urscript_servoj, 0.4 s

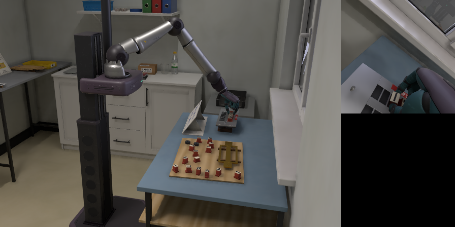R joints -40 67 -18 77 -37 8 74, 638 273 75, -1 1 -100, 100 0 -1, 6, tips 16 32 124, 16 62 124, 7 45 63, -10 42 56, -22 41 51. Torso joints 845. Base. Camera 750 -1660 750, -22 91 -34, 97 24 1
servoj([-0.6998, 1.1779, -0.3112, 1.3478, -0.6525, 0.1324, 1.2907])
rq_move(238)
set_thumb([0.016, 0.032, 0.124])
set_index([0.016, 0.062, 0.124])
set_middle([0.007, 0.045, 0.063])
set_ring([-0.010, 0.042, 0.056])
set_little([-0.022, 0.041, 0.051])
set_torso([0.845])
set_base([0.000, 0.000, 0.0000])

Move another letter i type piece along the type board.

servoj([-0.6910, 1.0906, -0.2880, 1.3894, -0.6589, 0.1718, 1.2471])
rq_move(255)
set_thumb([0.017, 0.045, 0.120])
set_index([0.018, 0.052, 0.121])
set_ring([-0.011, 0.042, 0.056])
set_little([-0.021, 0.041, 0.051])
set_base([0.000, 0.000, 0.0001])
